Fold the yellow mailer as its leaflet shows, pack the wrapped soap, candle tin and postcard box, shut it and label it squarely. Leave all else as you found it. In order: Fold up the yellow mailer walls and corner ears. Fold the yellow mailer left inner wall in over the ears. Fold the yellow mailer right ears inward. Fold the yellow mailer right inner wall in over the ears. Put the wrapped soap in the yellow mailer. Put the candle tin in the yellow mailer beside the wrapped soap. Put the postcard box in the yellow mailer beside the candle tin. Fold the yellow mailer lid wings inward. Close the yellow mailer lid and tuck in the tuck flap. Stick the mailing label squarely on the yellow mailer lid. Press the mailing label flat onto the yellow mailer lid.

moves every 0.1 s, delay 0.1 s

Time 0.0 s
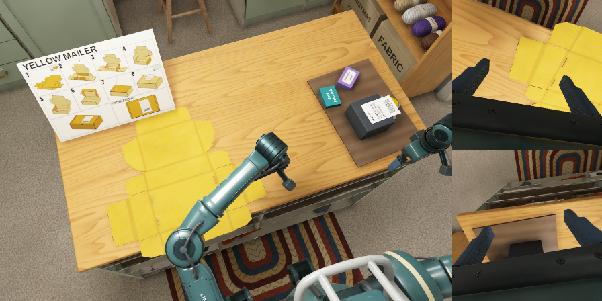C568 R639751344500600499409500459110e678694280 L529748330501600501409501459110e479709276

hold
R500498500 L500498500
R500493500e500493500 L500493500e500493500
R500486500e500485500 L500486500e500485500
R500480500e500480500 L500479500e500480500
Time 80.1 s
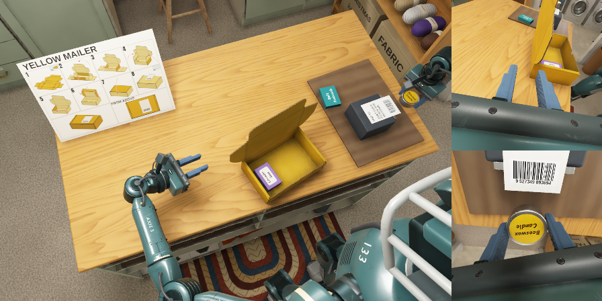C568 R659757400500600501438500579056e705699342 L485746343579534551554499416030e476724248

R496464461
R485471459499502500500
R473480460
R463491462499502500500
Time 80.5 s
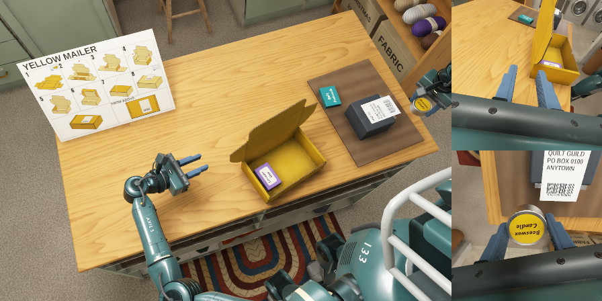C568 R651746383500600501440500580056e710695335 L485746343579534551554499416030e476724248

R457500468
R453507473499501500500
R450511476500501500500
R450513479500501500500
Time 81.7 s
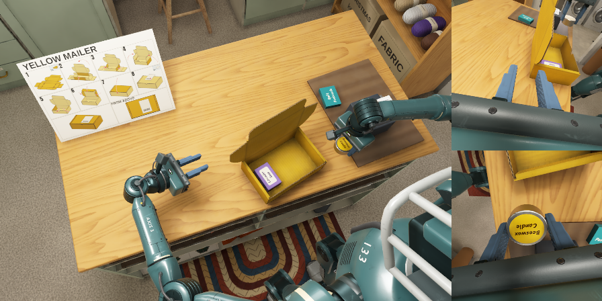C568 R588760358500600500444500583056e663715368 L485746343579534551554499416030e476724248

R447508489
R446507489
R447505490
R447503489
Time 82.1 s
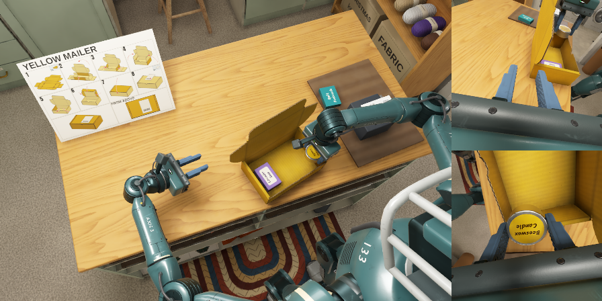C568 R562764352500600500445500583056e638719370 L485746343579534551554499416030e476724248

R446501490
R458500492
R480499497
hold
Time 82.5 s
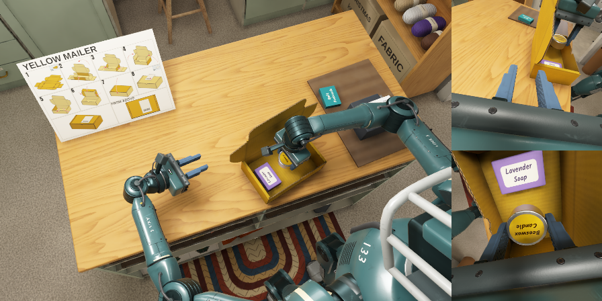C568 R548764348500600500444500583056e621719367 L485746343579534551554499416030e476724248

R501499501
R500500500500501500500
R500500500
hold
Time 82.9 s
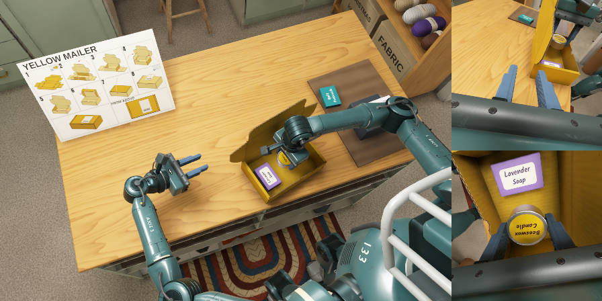C568 R548764349500600500445500584056e622719367 L485746343579534551554499416030e476724248

R501508500
R501522499
R501534499
R501540500
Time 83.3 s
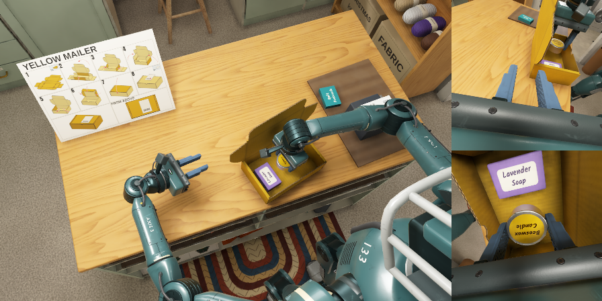C568 R548772348500600500445500584056e623723366 L485746343579534551554499416030e476724248

R500536500
R500526500
R500514500
hold
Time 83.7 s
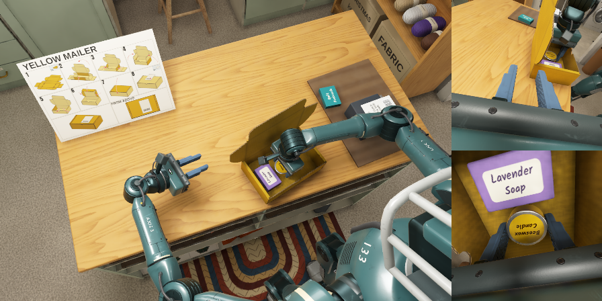C568 R548783348500600500445500584056e623727364 L485746343579534551554500416030e476724248

hold
hold
R500500500
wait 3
R500500500500500500540
R500500500500500500540
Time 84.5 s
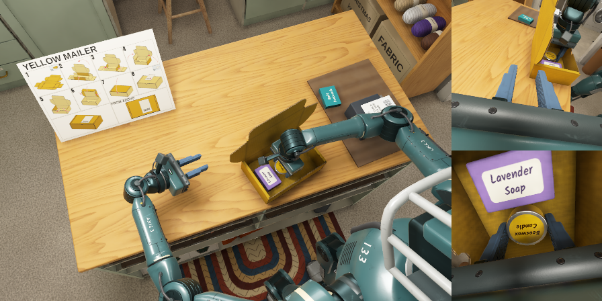C568 R548783348500600500445500584057e623727364 L485746343579534551554499416030e476724248

R500500500500500500540
hold
hold
hold
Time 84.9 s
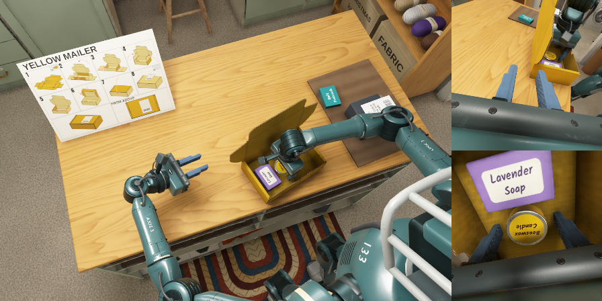C568 R548784348500600500445500584094e623727364 L485746343579534551554499416030e476724248

hold
hold
R500494500
R500479500
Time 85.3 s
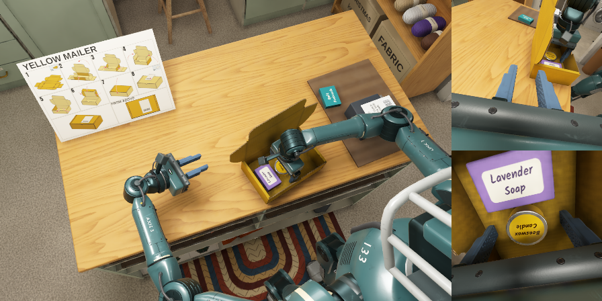C568 R548783348500600500445500584097e623727364 L485746343579534551554499416030e476724248

R503466501
R510459504500502500500
R520459508500504500500
R533465514500507500500
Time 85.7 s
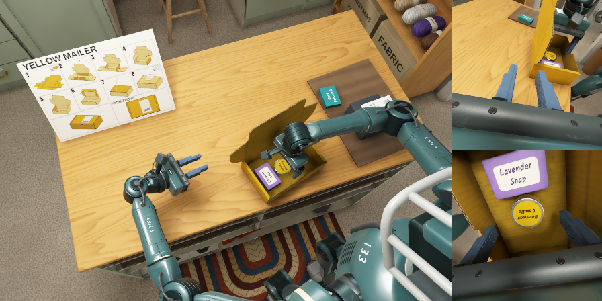C568 R553766350500600500448500585097e627720368 L485746343579534551554499416030e476724248

R542472519500509500500
R548477524499510499500e549482508
R551482530499510499500e552480504
R550487535500509500500e553484499
